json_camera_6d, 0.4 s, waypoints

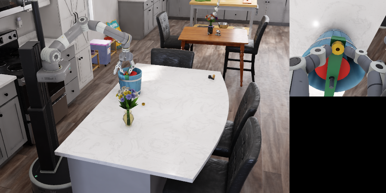R -150 -210 2565, 1 89 46, -100 -3 8, 24, tips 0 -24 176, 30 97 175, 0 23 178, -30 96 176. Base. Camera 1234, -1 -89 -46
{"arm": {"position": [-0.150, -0.210, 2.565], "rotation": [-0.089, 0.457, -0.885, -0.996, -0.029, 0.085], "gripper": 0.024, "thumb": [0.000, -0.024, 0.176], "index": [0.030, 0.097, 0.175], "middle": [0.000, 0.023, 0.178], "ring": [-0.030, 0.096, 0.176]}, "base": [0.000, 0.000, 0.000]}

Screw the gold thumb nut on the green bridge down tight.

{"arm": {"position": [-0.151, -0.209, 2.567], "rotation": [-0.123, 0.456, -0.881, -0.992, -0.045, 0.116], "gripper": 0.032, "thumb": [0.000, -0.029, 0.176], "index": [0.030, 0.098, 0.175], "middle": [0.000, 0.026, 0.178], "ring": [-0.030, 0.096, 0.176]}, "base": [0.000, 0.000, 0.001]}
